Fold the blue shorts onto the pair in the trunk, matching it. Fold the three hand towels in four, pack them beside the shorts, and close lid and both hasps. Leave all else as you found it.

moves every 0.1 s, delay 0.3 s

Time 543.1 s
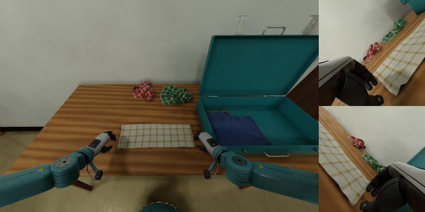C545 R548631318491593535476464590022t515528625i521565625m504566625e623573251 L439631316508593535478536409023t515472624i521434625m504434625e372569242 E500546

R500487500496496499500 L499487500496504501500
R500490500497497499500 L499489500497503501500
R500492500498498499500 L500492500498502501500
L500496500
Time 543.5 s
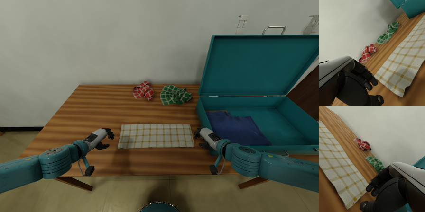C545 R548625317491596527468471590022t515528625i521565625m504566625e625567253 L438625316509596527470528409023t515472624i521434625m504434625e369561243 E500546

hold
R500500500
hold
R499500500499499500500t500498499i500503500m500503500 L501500501500501500500t500503500i500497500m500497500
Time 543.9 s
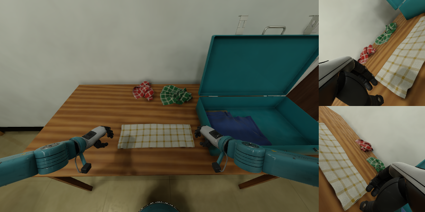C545 R548622317491596525466474590022t515528625i521565625m504566625e626564254 L438622316509597524468526409023t515472624i521434625m504434625e368558243 E500546

R496499502499496500500t500492499i500509500m500508500 L505499505499504500500t500509500i500492500m500492500
R491497504498492499500t500487499i500514500m500513500 L510497511498508501500t500514500i500487500m500486500
R486496505498488498500t500486500i500514500m500514500e497493515 L516496516498512502500t500514500i500487500m500487500
R482496506497484498500e495492519 L521495520497515502500
R480496507497483498500 L523496520497516502500
R479496507496482498500 L524496520497516502500e512500532
